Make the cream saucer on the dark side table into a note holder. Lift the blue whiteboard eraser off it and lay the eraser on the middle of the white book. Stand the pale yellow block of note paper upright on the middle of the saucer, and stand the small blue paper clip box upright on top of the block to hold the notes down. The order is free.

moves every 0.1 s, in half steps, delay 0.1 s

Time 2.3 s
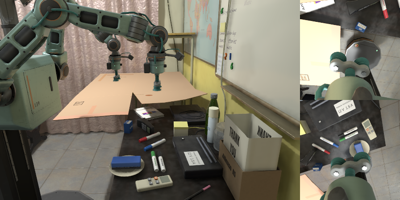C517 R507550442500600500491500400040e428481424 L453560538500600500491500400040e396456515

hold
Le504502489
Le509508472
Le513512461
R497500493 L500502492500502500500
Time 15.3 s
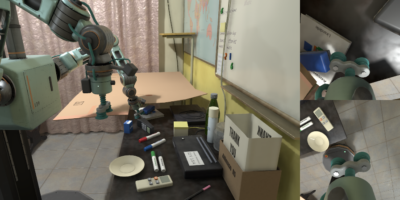C517 R469550380500600500491500400040e401460405 L481624564528593522424536446040e440510582

L519466453495502505500
L528466454495502507500
L541464449493502507500
L554462445492500510500e519486460
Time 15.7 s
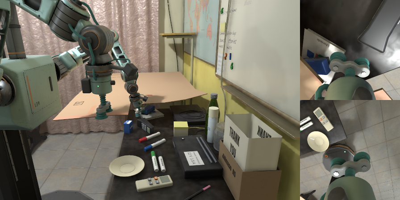C517 R469550380500600500491500400040e401460405 L485616554524595519421531446040e443505574

L569462438490500510500e525494452
L581464433490498510500e533500441
L589468432490496510500e540508431
L593472433490496510500
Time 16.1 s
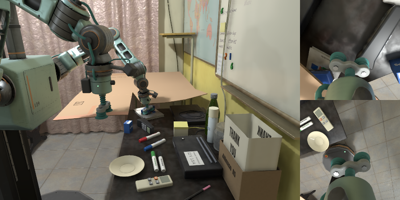C517 R469550380500600500491500400040e401460405 L498610543518597514420523444040e447504566

L593478435490496510500
L593480435490496510500
L594482437490494510500
L594484437490494510500
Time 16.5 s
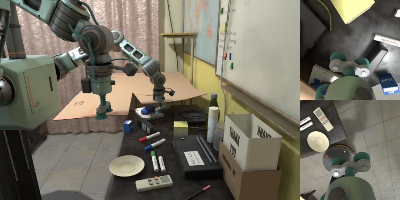C517 R469550380500600500491500400040e401460405 L519604527508599506421510440040e458512543

L591490442492494510500
L583496447491494508500
L557504460
L532510477498498500500
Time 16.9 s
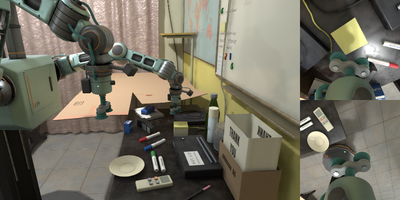C517 R469550380500600500491500400040e401460405 L537602514500600501423500436040e463531520

L513508495
L504504501
hold
L502500502500500500500
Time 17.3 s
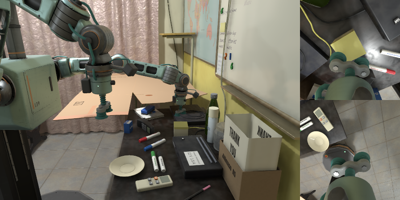C517 R469550380500600500491500400040e401460405 L539604512500600500423500436040e463536518

hold
hold
L498510500500500500460
L498524500
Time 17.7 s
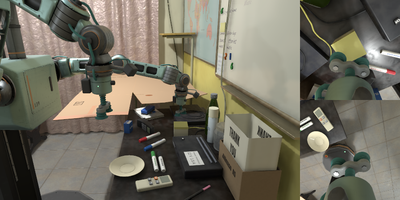C517 R469550380500600500491500400040e401460405 L540604513500600500423500436040e463536518

L500546502
L502560502
L502556502
L500542500
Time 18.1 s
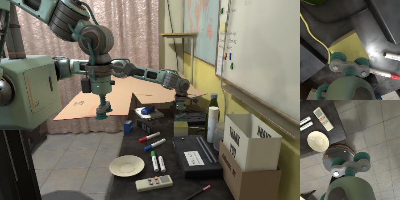C517 R469550380500600500491500400040e401460405 L540614513499600500423500436000e463545518

L500526500
L500518500
hold
hold
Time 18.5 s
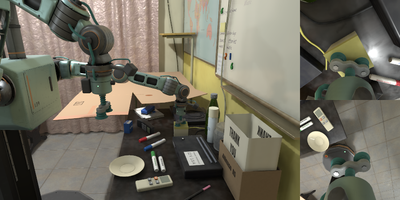C517 R469550380500600500491500400040e401460405 L540619513500600500423500436000e463548517

hold
hold
L500498500
L500486500
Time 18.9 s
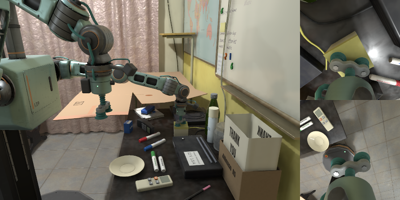C517 R469550380500600500491500400040e401460405 L540619513500600500423500436000e463548517

L500460502
L500438502
L498426500
L498432498
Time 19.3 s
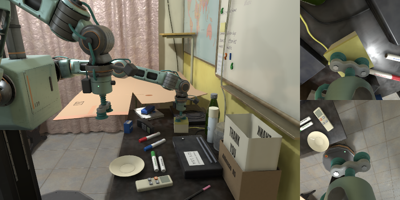C517 R469550380500600500491500400040e401460405 L540610513500600500423500436000e463541518

L500448500
L500468500
L500484500e499498496
hold
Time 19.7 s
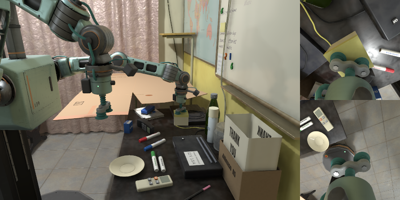C517 R469550380500600500491500400040e401460405 L540601513500600500423500436000e463533518

hold
hold
L493492493
L484486481
L468484461
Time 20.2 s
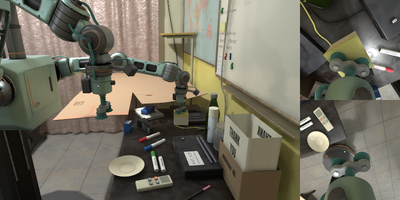C517 R469550380500600500491500400040e401460405 L539600512500600500423500436000e462530518

L450486442
L437488429
L432492422
L431498418
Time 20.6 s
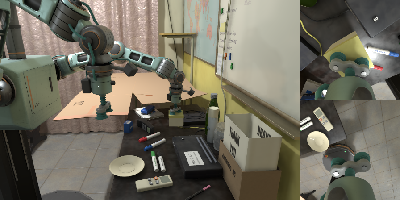C517 R469550380500600500491500400040e401460405 L528598500500600501423501436000e460517520

L431500418
L431502418
L429504418
L429506418
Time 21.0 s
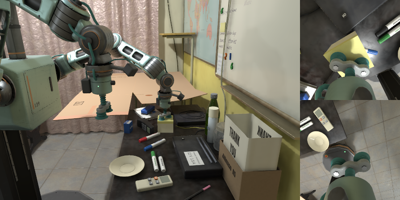C517 R469550380500600500491500400040e401460405 L513598483500600501423501436000e457511519

L429508418e498498480
L431510418
L431512420
L431516420
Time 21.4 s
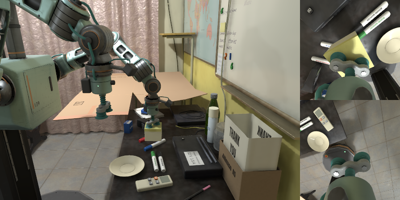C517 R469550380500600500491500400040e401460405 L500600468500600501423501436000e457510515

L429516420
L431520420
L434524421
L437530427
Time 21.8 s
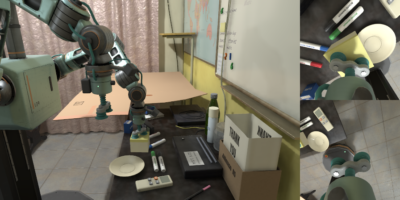C517 R469550380500600500491500400040e401460405 L483605449500600500423501436000e455513503

L445534437
L463536456
L479536478
L495528493e506528497
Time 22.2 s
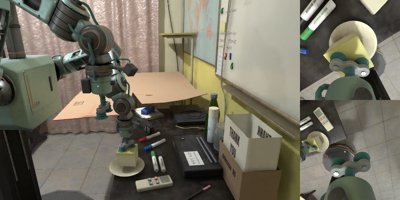C517 R469550380500600500491500400040e401460405 L473612438500600501423501436000e453518495

L500518500e507522503
L500508502e502508502
L500502502500498500500
hold
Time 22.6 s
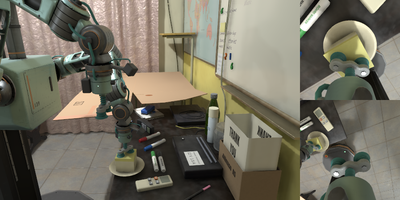C517 R469550380500600500491500400040e401460405 L473615437500600500423500436000e454521495

hold
L498502500500500500530
L498500500
hold
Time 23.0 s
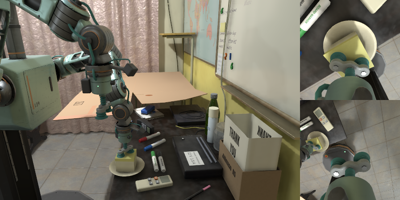C517 R469550380500600500491500400040e401460405 L473615437500600501424501436000e454521495

hold
hold
L500498502
L501488504
